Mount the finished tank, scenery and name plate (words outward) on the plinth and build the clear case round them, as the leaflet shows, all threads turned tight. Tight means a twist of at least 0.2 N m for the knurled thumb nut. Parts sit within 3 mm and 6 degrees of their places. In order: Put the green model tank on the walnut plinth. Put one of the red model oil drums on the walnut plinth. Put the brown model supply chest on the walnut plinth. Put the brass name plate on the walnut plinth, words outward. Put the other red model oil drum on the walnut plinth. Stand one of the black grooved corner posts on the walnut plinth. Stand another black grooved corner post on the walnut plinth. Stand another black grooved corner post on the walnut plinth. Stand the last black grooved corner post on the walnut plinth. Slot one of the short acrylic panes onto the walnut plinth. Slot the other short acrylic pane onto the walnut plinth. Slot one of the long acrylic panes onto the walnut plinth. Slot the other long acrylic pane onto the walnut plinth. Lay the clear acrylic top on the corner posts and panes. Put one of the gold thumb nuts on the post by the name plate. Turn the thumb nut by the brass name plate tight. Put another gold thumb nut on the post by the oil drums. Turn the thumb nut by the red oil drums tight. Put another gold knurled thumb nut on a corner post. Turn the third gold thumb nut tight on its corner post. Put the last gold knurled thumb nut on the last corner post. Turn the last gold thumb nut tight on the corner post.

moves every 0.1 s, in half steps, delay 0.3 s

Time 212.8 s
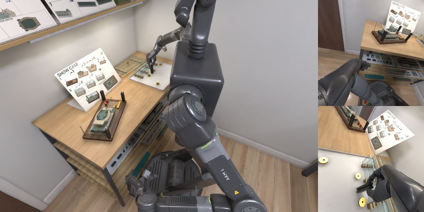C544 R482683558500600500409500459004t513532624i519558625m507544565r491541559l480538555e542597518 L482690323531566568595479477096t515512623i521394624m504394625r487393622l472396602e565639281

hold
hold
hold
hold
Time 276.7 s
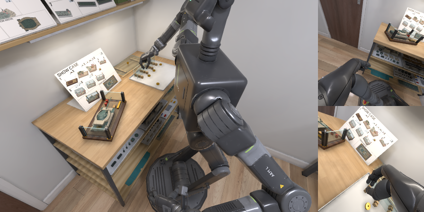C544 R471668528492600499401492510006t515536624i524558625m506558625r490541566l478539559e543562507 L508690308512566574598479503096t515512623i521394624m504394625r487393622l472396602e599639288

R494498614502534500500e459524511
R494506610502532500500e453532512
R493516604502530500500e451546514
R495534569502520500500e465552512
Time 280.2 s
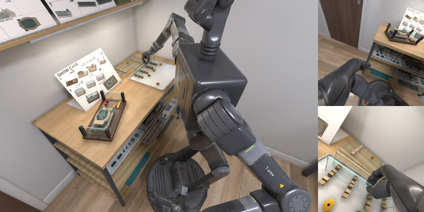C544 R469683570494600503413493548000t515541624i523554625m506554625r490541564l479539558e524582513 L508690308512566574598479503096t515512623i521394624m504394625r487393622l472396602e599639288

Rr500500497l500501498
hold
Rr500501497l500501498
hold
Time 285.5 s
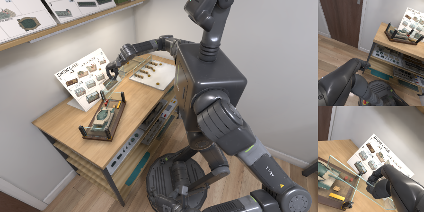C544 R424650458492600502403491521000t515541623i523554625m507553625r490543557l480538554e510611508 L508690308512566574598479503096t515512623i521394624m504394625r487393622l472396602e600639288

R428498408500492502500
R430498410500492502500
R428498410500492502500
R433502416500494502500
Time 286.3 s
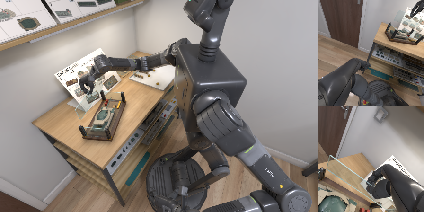C544 R397650423491600502401491511000t515541623i523554625m507553625r490543557l480538554e476633475 L508690307512566574598479503096t515512623i521394624m504394625r487393622l472396602e600639288

hold
hold
hold
hold
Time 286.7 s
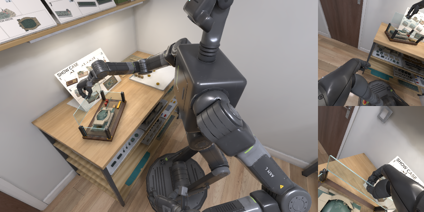C544 R395655420491600502401491510000t515541623i523554625m507553625r490543557l480538554e475635472 L508690308512566574598479503096t515512623i521394624m504394625r487393622l472396602e600639288

R498500502
R499502504
hold
hold
hold
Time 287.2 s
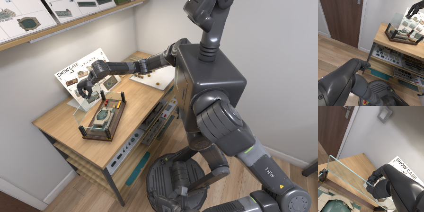C544 R395655421491600501401491510000t515541623i523554625m507553625r490543557l480538554e475635472 L508690307512566574598479503096t515512623i521394624m504394625r487393622l472396602e600639288

R500502502500496500500
R501506504502492502500
R501504504502492502500
R500502502500496500500
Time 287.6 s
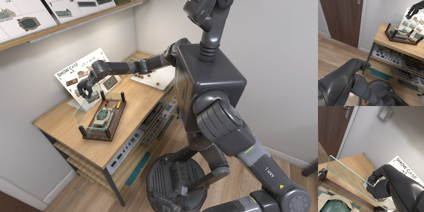C544 R395656421491600501401491510000t515541623i523554625m507553625r490543557l480538554e475636472 L508690307512566574598479503096t515512623i521394624m504394625r487393622l472396602e600639288

hold
hold
hold
R498500500
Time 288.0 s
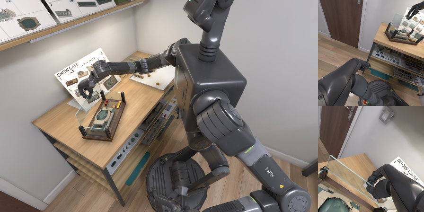C544 R395656422490600501401490506000t515541623i523554625m507553625r490543557l480538554e476636474 L508690307512566574598479503096t515512623i521394624m504394625r487393622l472396602e600639288

R498504500
R498508500
R498510500
R500508500
R500508500
R500508500
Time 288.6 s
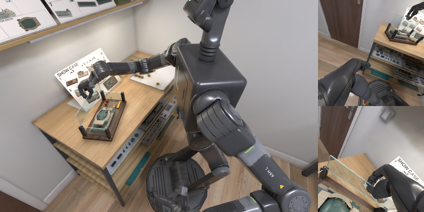C544 R395657422490600502401490506000t515541623i523554625m507553625r490543557l480538554e476636474 L508690307512566574598479503096t515512623i521394624m504394625r487393622l472396602e600639288

R498510500
R498508500
hold
hold
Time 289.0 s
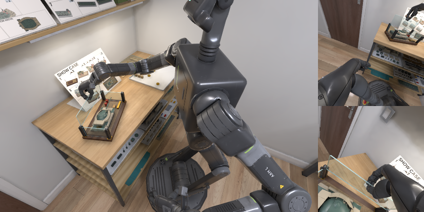C544 R395659422490600502401490506000t515541623i523554625m507553625r490543557l480538554e477637474 L508690307512566574598479503096t515512623i521394624m504394625r487393622l472396602e600639288

hold
R500520500
R500540500
R500554500
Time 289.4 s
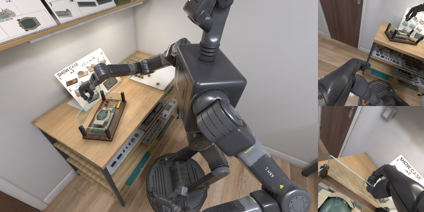C544 R395660422490600502401490506000t515541623i523554625m507553625r490543557l480538554e477637474 L508690307512566574598479503096t515512623i521394624m504394625r487393622l472396602e600639288

R498552500498500502500e517512504
R500552500
R500550502
R500534500
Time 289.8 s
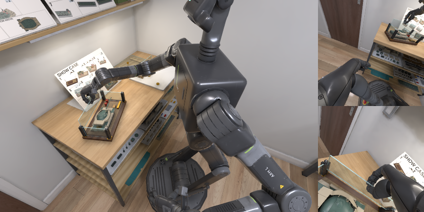C544 R395669421490599501401490506000t515541623i523554625m507553625r490543557l480538554e480640474 L508690307512566574598479503096t515512623i521394624m504394625r487393622l472396602e600639288

hold
hold
hold
hold
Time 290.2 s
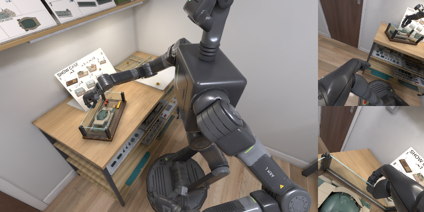C544 R395677422489599501401489506000t515541623i523554625m507553625r490543557l480538554e482642473 L508690308512566574598479503096t515512623i521394624m504394625r487393622l472396602e600639288

hold
R498502500
R498506500
R498508500
R498508500
R500508500
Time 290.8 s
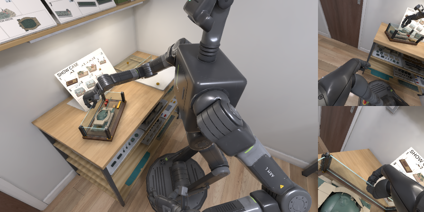C544 R395677422489599501401489506000t515541623i523554625m507553625r490543557l480538554e482642473 L508690307512566574598479503096t515512623i521394624m504394625r487393622l472396602e600639288

R500508500
hold
hold
hold
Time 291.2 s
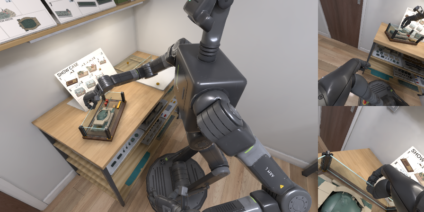C544 R395679422489599501401489506000t515541623i523554625m507553625r490543557l480538554e483642473 L508690307512566574598479503096t515512623i521394624m504394625r487393622l472396602e600639288

hold
R498502500
hold
R498500500
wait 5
Rt503521491l500500501
Rt501510496i499495498m499495497l499500500
R498500500500498498500t500499500i500501500m500500501l501500500
Rm500501500l501500500
Rt500499500i500502500m500502500l501500500
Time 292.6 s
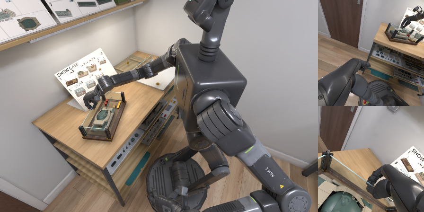C544 R395679422489599501401489506000t515541624i523554625m507553625r490543557l479538554e483643473 L508690307512566574598479503096t515512623i521394624m504394625r487393622l472396602e600639288

Rt500499500i500502500m500502499
Rt500497500i500503500m500503500
Rt500495500i500505500m500506500r500500503l500500502
Rt500495500i501504500r500500504
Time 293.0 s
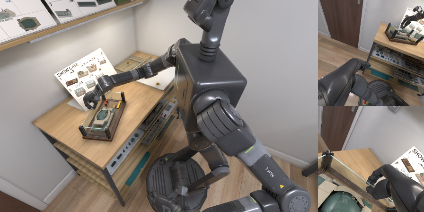C544 R395679422490600501401490505002t515539624i523556625m507555625r490543557l479538554e482642473 L508690307512566574598479503096t515512623i521394624m504394625r487393622l472396602e600639288

Rr500499503l500501504
Rr500497504
Rr500498504l500501503
Rt500499501m499500501r500499505
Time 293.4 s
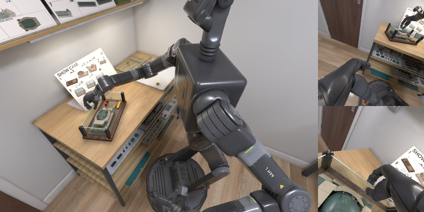C544 R395679422490600501401490505012t515534624i523560625m507561625r490543560l479538556e482642473 L508690307512566574598479503096t515512623i521394624m504394625r487393622l472396602e600639288

Rr500500502
Rm499500500r500500502
hold
R500490500t500504500i500498501m500497500
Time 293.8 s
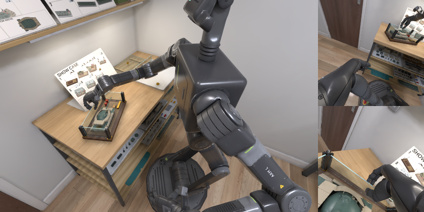C544 R395679422490600501401490505014t515532624i524561625m507561625r490540565l478539559e482642473 L508690307512566574598479503096t515512623i521394624m504394625r487393622l472396602e600639288

R500450500t501504499i500501500m500498499
R498420500t501513496i499496499m500494498r500500498l500500499
R498436500t500503499i500498499m500499499r500500501l501500500
Rt501508498i500495499m500496499r500500499l500500499
Rt501511496i499493498m500494498r500500497l501500497
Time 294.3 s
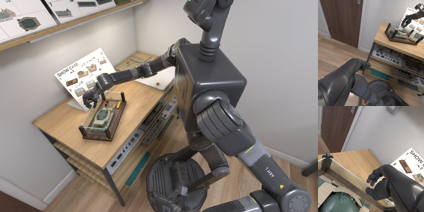C544 R395673422490599501401490506009t515536624i524560625m506559625r490540566l479539559e482641473 L508690308512566574598479503096t515512623i521394624m504394625r487393622l472396602e600639288

R498500500t500495502i500501501m500501501r500500501l500500501
Rt500497501i500502501m500501501r500500501l500500501
Rt499491503i501502501m500504502r500500502l500500502
Rr500500501 B500500499
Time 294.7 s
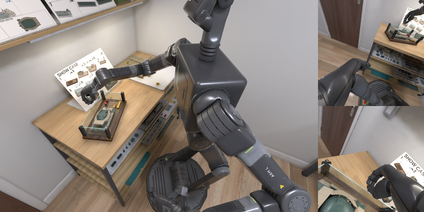C544 R395667422490599501401490506000t516545621i523555624m506554623r490540563l479539557e480639474 L508690307512566574598479503096t515512623i521394624m504394625r487393622l472396602e600639288

B501499491
B503499478
B506498463
B507496451
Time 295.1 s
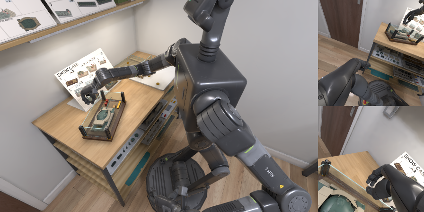C544 R395667422490600501401490506006t515537624i524557625m506558625r490540566l479539559e480639474 L508690308512566574598479502096t515512623i521394624m504394625r487393622l472396602e600639288

B509495441
R498500502500500500500 B510495434
B510495429
B510495428
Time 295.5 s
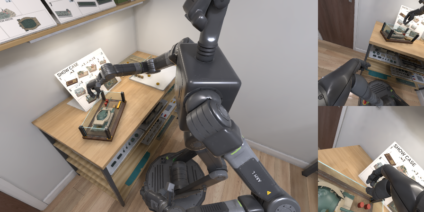C544 R399667440490600502402490518007t515536625i524557625m506558625r490540566l479539559e488639480 L497690313521566572597479490096t515512623i521394624m504394625r487393622l472396602e588639283

B510495431
B509495434
B508496444
R500500502 B507497453
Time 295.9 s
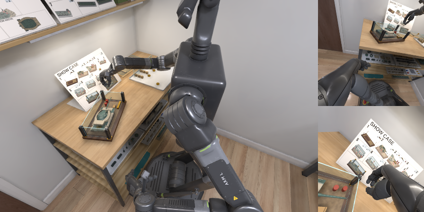C544 R411667470491599504408490538007t515536625i524557625m506558625r490540566l479539559e506639490 L480690325536566566593479470096t515512623i521394624m504394625r487393622l472396602e563639277

B505498468
B503499481
hold
hold
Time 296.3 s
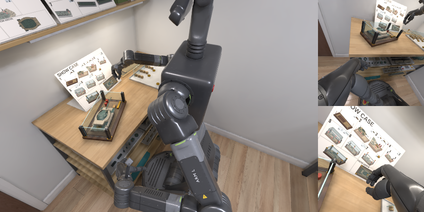C544 R425667491492600505415490552007t515536625i524557625m506558625r490540566l479539559e523639496 L469690336546566559587479455096t515512623i521394624m504394625r487393622l472396602e542639276

hold
hold
hold
R507500523
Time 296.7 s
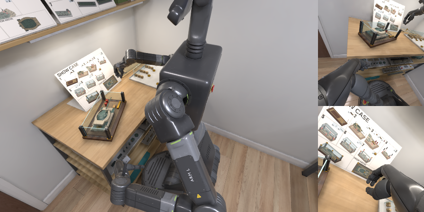C544 R427667493492599506417490554007t515536625i524557625m506558625r490540566l479539559e526639496 L468690338548566558586479454096t515512623i521394624m504394625r487393622l472396602e538639276

R520500546
R534500576500498500500
R543500597498496500500
R546498611498496498500
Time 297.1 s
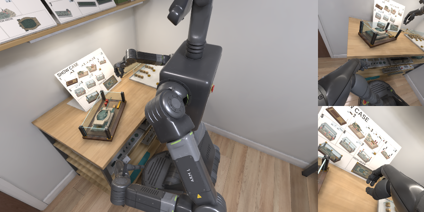C544 R428667497492600506417490554007t515536625i524557625m506558625r490540566l479539559e528638498 L468690338548566559586479454096t515512623i521394624m504394625r487393622l472396602e538639276

R548500611
R546498607500498500500
R546500609500498500500
R546500607500496498500
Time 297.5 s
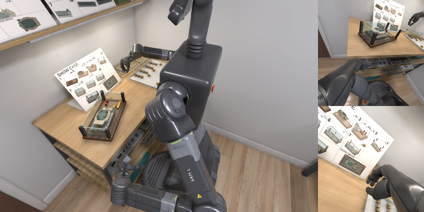C544 R436667515492600505415491552007t515536625i524557625m506558625r490540566l479539559e537634503 L468690338547566559586479454096t515512623i521394624m504394625r487393622l472396602e538639276

R548498609
R546498607500498500500
R546498609500498500500
R546500609
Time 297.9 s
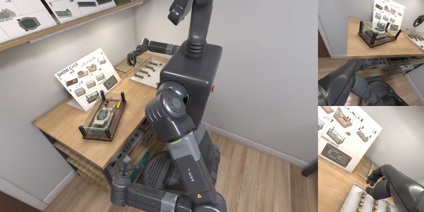C544 R447668539493600504414492550007t515536625i524557625m506558625r490540566l479539559e548626508 L468690338547566559586479454096t515512623i521394624m504394625r487393622l472396602e538639276

R546500607500496498500
R545510603
R540522592
R523540558500498500500
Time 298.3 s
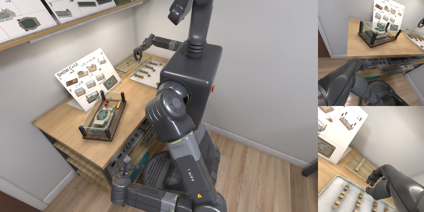C544 R457668561493600503413493549007t515536625i524557625m506558625r490540566l479539559e549622510 L468690338547566558586479454096t515512623i521394624m504394625r487393622l472396602e538639276

R507546521
R498534502
hold
hold
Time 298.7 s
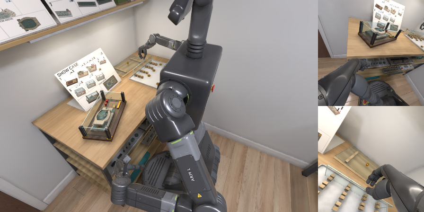C544 R462673574493600502412493548007t515536625i524557625m506558625r490540566l479539559e544622510 L468690338547566558586479454096t515512623i521394624m504394625r487393622l472396602e538639276

hold
hold
hold
R498498498
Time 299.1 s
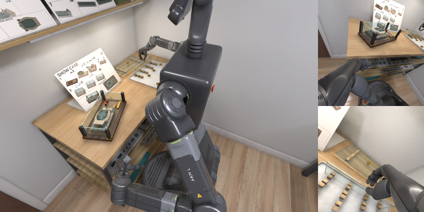C544 R462676574493600503412493547007t515536625i524557625m506558625r490540566l479539559e543623509 L468690338547566558586479454096t515512623i521394624m504394625r487393622l472396602e538639276

R498496498
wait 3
R496514499
R494530501
R494538499
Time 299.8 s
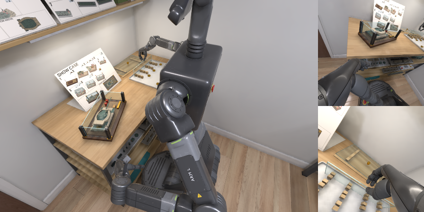C544 R462676573493600503412493547007t515536625i524557625m506558625r490540566l479539559e543623509 L468690338547566558586479454096t515512623i521394624m504394625r487393622l472396602e538639276

R496530501
R498516498
hold
hold
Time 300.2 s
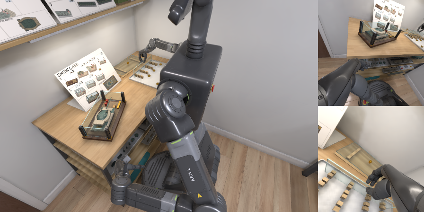C544 R462681574493600503412493547007t515536625i524557625m506558625r490540566l479539559e541625508 L468690338547566558586479454096t515512623i521394624m504394625r487393622l472396602e538639276

hold
Rt500504500i500498500m500497500
R498500500t500506500i500496500m500495500
Rt500506500i500496500m500495500
Rt500502500i500495500m500495500
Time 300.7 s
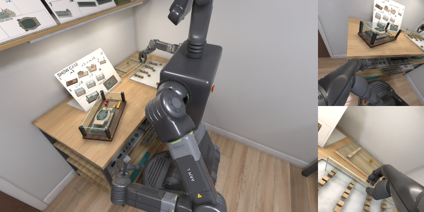C544 R462683574493600503412493547007t515536625i524557625m506558625r490540566l479539559e540626508 L468690338547566558586479454096t515512623i521394624m504394625r487393622l472396602e538639276

Rt501506498i499499500m500498499
Rt502516494i498495498m500494496r500501498l500500498
Rt503526489i497491496m499490494r500500497l501500497
Rt503527487i497489494m499488493
